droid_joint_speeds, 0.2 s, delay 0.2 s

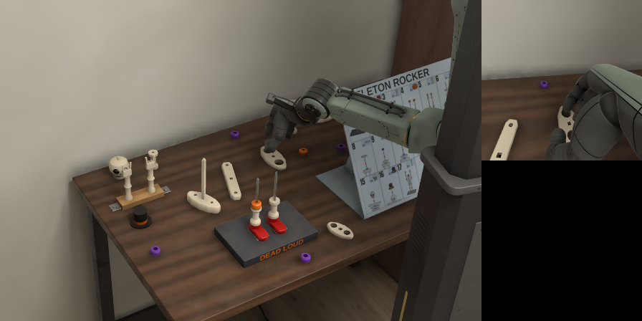R joints -35 -14 99 -22 -48 71, 455 223 92, 11 39 -92, 95 -32 -2, 19, tips 23 30 129, 23 83 130, 8 53 89, -13 48 79. Torso joints 775. Base. Camera -1049 776 1216, 76 -25 -60, -28 -96 3

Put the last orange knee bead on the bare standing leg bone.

[-0.06, 0.06, -0.19, -0.44, -0.31, 0.89, 0.83, 0.000, 0.000, 0.000, 0.000, 0.000, 0.000, 0.000, 0.000, 0.000, 0.000, 0.000, 0.000, 0.000, 0.000, 0.000, 0.00]
